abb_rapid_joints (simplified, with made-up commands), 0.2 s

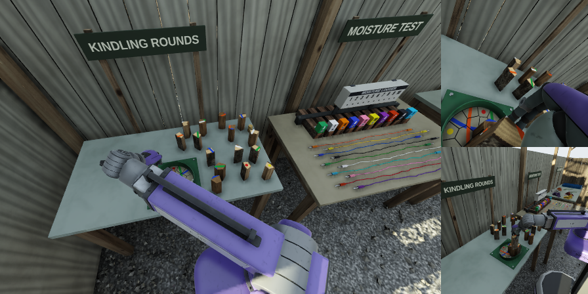R joints -49 96 26 -36 -85 76, 486 350 252, 2 1 -100, 90 -44 1, 29, tips 15 25 122, 23 70 123, 6 69 123, -8 28 65, -17 31 57. Torso joints 699. Base. Head -12 50. Camera 31 156 874, 63 -14 -77, -21 -98 0
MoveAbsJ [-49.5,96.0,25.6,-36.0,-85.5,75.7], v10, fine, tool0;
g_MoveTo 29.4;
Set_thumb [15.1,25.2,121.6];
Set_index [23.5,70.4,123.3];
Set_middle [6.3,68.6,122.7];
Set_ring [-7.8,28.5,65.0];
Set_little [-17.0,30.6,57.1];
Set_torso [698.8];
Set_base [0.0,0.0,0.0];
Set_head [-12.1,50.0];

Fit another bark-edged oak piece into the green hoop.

MoveAbsJ [-50.0,92.9,26.8,-37.4,-83.7,77.6], v150, fine, tool0;
g_MoveTo 14.9;
Set_thumb [19.7,60.4,105.0];
Set_index [21.4,49.5,117.5];
Set_middle [5.9,50.7,114.7];
Set_ring [-7.9,28.5,63.7];
Set_little [-16.0,30.4,58.3];
Set_base [0.0,0.1,0.0];
